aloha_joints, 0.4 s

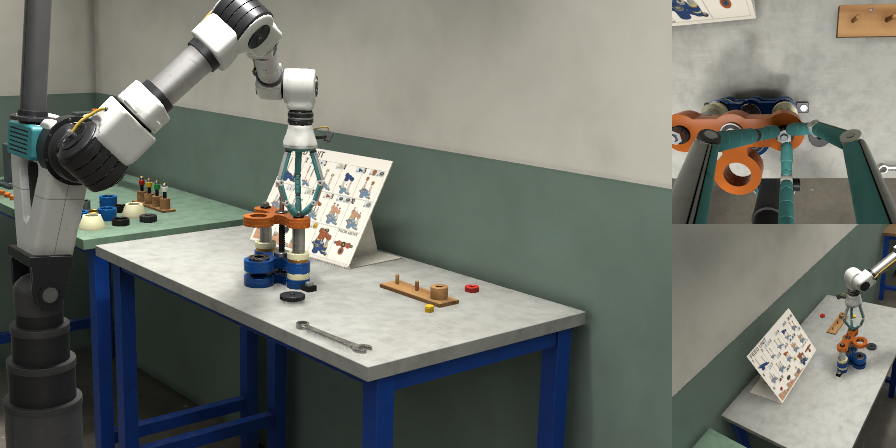R joints 141 14 -137 97 138 -62 170, 606 -80 184, -1 1 -100, -50 -87 -1, 13, tips 0 -13 199, 12 3 199, -10 10 199. Torso joints 282. Base. Camera -711 -2015 644, 58 79 -21, 81 -59 1
[2.466, 0.244, -2.397, 1.686, 2.403, -1.075, 2.969, 0.07, 0.000, -0.013, 0.199, 0.012, 0.003, 0.199, -0.010, 0.010, 0.199, 0.282, 0.000, 0.000, 0.000]

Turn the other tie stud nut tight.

[2.506, 0.188, -2.468, 1.673, 2.494, -1.035, 3.011, 0.00, 0.000, -0.001, 0.195, -0.007, 0.002, 0.193, 0.002, -0.010, 0.191, 0.282, 0.000, 0.000, 0.000]
